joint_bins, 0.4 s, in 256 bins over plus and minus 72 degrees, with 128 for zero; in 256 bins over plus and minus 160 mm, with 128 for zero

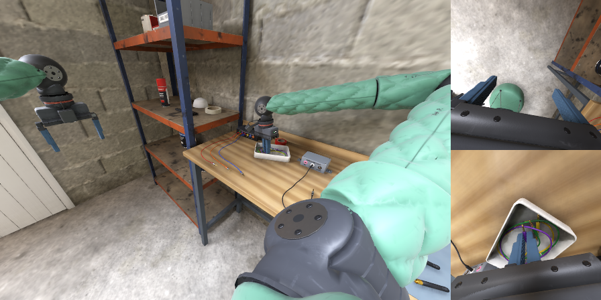R joints 47 121 -54 125 105 -86 -59, 359 -692 26, -18 -3 -98, 91 -37 -15, 6. L joints 106 14 -89 83 105 -97 70, 793 -119 159, 0 0 -100, 0 -100 0, 110. Torso joints 456. Camera 116 -76 391, 55 -67 -50, -77 -63 0

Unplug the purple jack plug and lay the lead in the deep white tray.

128 128 128 128 128 128 128 39 128 128 128 128 128 128 128 255 128
